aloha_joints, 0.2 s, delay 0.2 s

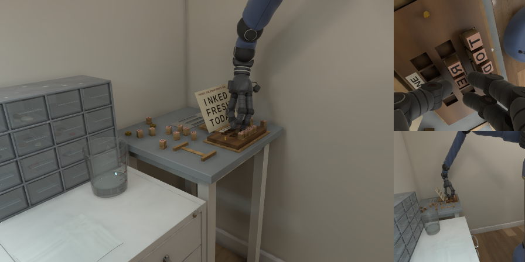R joints 40 126 -116 88 -13 49 -22, -49 -955 53, 23 28 -93, -4 96 28, 16, tips 0 -20 177, 15 20 178, -15 16 177. Torso joints 676. Base. Camera 445 -89 409, -34 -87 -36, -93 37 -1
[0.706, 2.193, -2.028, 1.529, -0.228, 0.847, -0.381, 0.10, 0.000, -0.020, 0.177, 0.015, 0.020, 0.178, -0.015, 0.016, 0.177, 0.676, 0.000, 0.000, 0.000]

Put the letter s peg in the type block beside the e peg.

[0.669, 2.232, -1.966, 1.559, -0.252, 0.853, -0.350, 0.11, 0.000, -0.020, 0.177, 0.015, 0.019, 0.178, -0.015, 0.019, 0.178, 0.677, 0.000, 0.000, 0.000]
